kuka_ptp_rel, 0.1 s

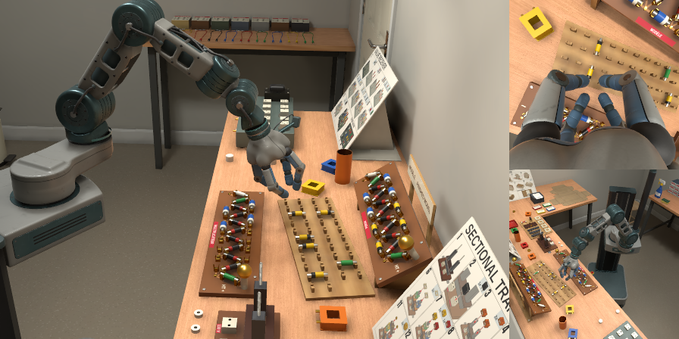R joints -12 75 28 104 -9 24 102, 488 -389 108, 31 -29 -90, -91 -37 -19, 30, tips 0 -25 158, 25 0 158, 0 24 158, -25 0 157. Torso joints 581. Base. Camera -587 -1161 794, 70 57 -44, 64 -77 1

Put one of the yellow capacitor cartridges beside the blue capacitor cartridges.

PTP_REL {A1 0.24, A2 -1.40, A3 3.61, A4 -2.43, A5 0.81, A6 -1.91, A7 6.33}
GRIP(31.1)
